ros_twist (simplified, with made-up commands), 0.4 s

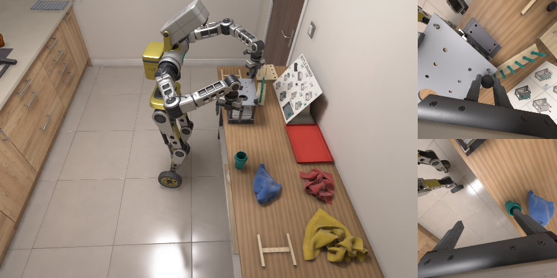R 420 -370 282, 0 0 -100, 97 -23 0, 110. L 535 99 214, 0 0 -100, 77 64 0, 26. Base. Camera 437 -1365 1238, -8 65 -76, 99 15 3

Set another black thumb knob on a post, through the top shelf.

right_twist: {linear: {x: 0.000, y: 0.000, z: 0.000}, angular: {x: 0.00, y: 0.00, z: 0.00}}
right_gripper: {position: 0.110}
left_twist: {linear: {x: -0.011, y: 0.013, z: -0.014}, angular: {x: 0.00, y: 0.00, z: 0.00}}
left_gripper: {position: 0.000}
cmd_vel: {linear: {x: 0.000, y: 0.000}, angular: {z: 0.000}}
